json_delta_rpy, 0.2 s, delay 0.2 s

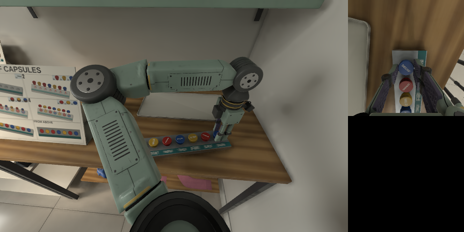R 563 -137 852, 1 0 -100, -97 -24 -1, 35. Base. Head 6 45. Camera 236 9 1247, 71 7 -70, 11 -99 0

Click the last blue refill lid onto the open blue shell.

{"arm": {"position": {"x": 0.0, "y": -0.1, "z": 1.8}, "grip": 0.00}}
